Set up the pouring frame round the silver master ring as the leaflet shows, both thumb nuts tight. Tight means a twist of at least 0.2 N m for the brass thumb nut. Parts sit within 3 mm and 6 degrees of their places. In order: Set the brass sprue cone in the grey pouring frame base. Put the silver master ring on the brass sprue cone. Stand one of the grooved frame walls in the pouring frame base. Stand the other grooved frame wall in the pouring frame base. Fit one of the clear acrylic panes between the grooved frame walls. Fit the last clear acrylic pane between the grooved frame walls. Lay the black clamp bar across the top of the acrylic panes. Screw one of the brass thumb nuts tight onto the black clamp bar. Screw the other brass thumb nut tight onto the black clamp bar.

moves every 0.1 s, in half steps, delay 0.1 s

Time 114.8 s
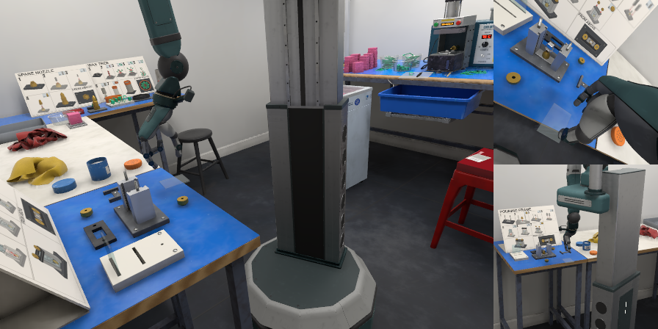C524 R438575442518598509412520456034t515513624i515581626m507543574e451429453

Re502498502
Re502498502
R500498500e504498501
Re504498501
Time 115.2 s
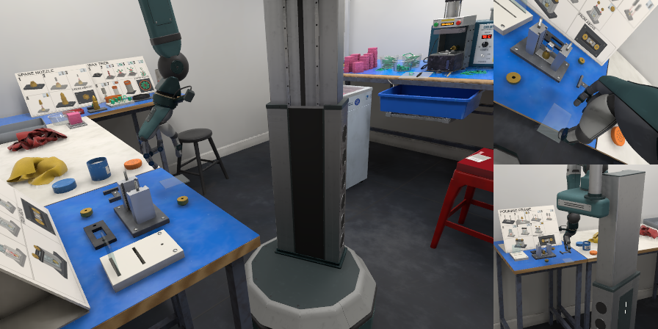C524 R438575442518598509412520456034t515513624i515581626m507543574e451429453

Re505498503
Re507498503
Re507500505
Re509500504
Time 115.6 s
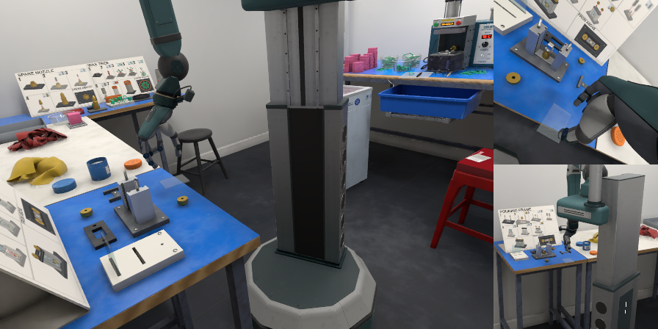C524 R438575442518598509412520456034t515513624i515581626m507543574e452429453

R500500500e509500504
Re509500504
Re509500504
Re509502504
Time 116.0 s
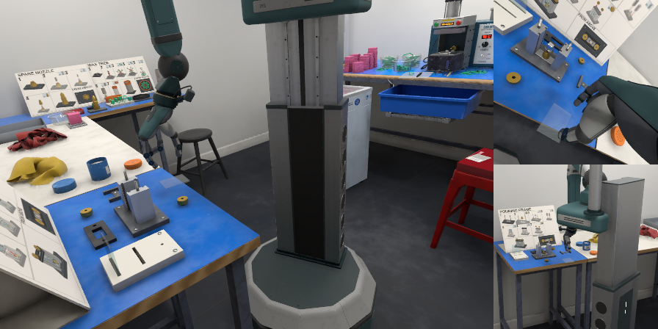C524 R438575442518598509412520456034t515513624i515581626m507543574e454429455

Re509502504
R500502500
hold
hold
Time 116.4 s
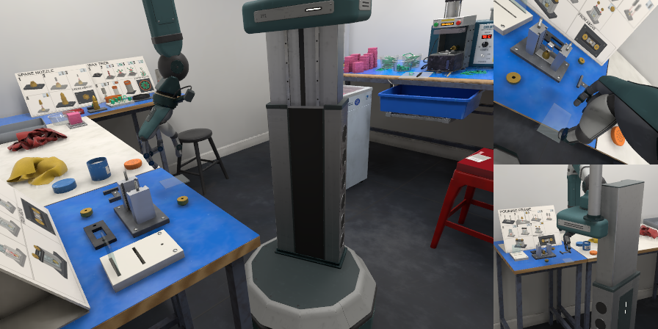C524 R438575442518598509412520456034t515513624i515581626m507543574e456429455

hold
hold
R502482500t500503500i500497500
R502464500500496502500t500512500i500488500
R502462502503486505500i500488500
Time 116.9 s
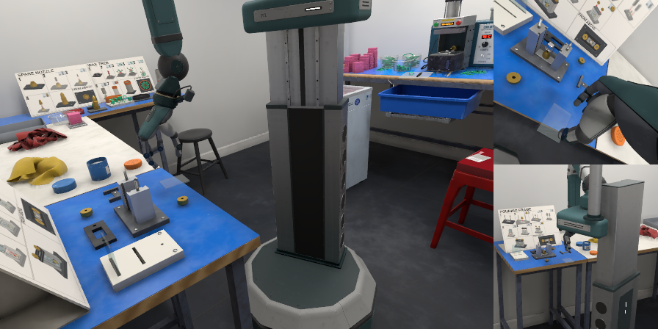C524 R438572442518598509412520456032t515514624i515579626m507543574e457426456

R507472505508474510500t500511500i500487500
R510484506512462516500t500505500i500493500
R512492508514456519500t500503500
R514498507517452521500t500504500
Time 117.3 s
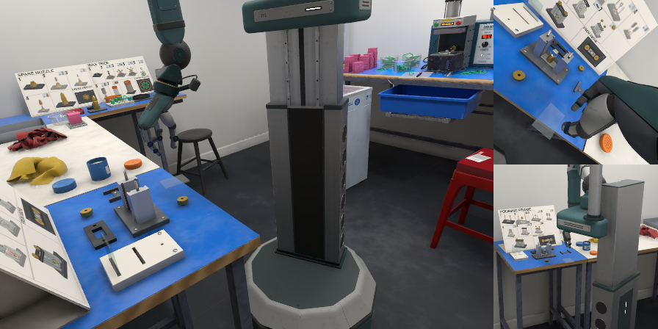C524 R438567443509598517420517443014t515526625i515566626m507543574e458422456

R514500507517452523500t501503499i501495499
R516500509517452523500t500502500i500499500
R516498509520452524500t500501500
R514498509520454524500
